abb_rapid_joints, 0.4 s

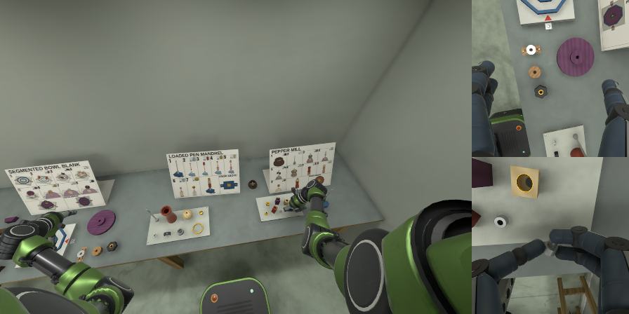R joints 32 18 52 29 -92 50, 468 -406 50, 0 -6 -100, 6 -100 6, 7, tips 0 -15 129, 12 8 130, -12 12 131. L joints 56 15 89 36 -70 101, 449 677 269, 15 34 -93, 97 -23 8, 126, tips 0 75 145, 12 -74 147, -12 -74 147. Torso joints 836. Base. Camera 110 -11 1037, 63 -10 -77, -15 -99 0
T_ROB_R: MoveAbsJ [31.9,17.9,51.7,29.2,-92.4,50.0], vmax, fine, tool0;
T_ROB_R: g_MoveTo 7.1;
T_ROB_R: Set_thumb [0.0,-14.5,129.0];
T_ROB_R: Set_index [11.5,7.6,129.9];
T_ROB_R: Set_middle [-11.5,11.7,131.0];
T_ROB_L: MoveAbsJ [56.3,15.1,88.8,36.1,-70.3,101.2], vmax, fine, tool0;
T_ROB_L: g_MoveTo 126.1;
T_ROB_L: Set_thumb [0.0,75.2,145.4];
T_ROB_L: Set_index [11.5,-74.1,146.5];
T_ROB_L: Set_middle [-11.5,-74.1,146.5];
Set_torso [836.1];
Set_base [0.0,0.0,0.0];

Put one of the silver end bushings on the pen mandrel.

T_ROB_R: MoveAbsJ [33.1,7.4,74.1,30.4,-93.5,50.8], vmax, fine, tool0;
T_ROB_R: g_MoveTo 0.0;
T_ROB_R: Set_thumb [0.0,-12.0,127.7];
T_ROB_R: Set_index [11.5,7.1,129.7];
T_ROB_R: Set_middle [-11.5,8.0,129.3];
T_ROB_L: MoveAbsJ [56.4,15.0,88.9,36.2,-70.4,101.1], vmax, fine, tool0;
Set_base [-0.1,-0.1,0.0];
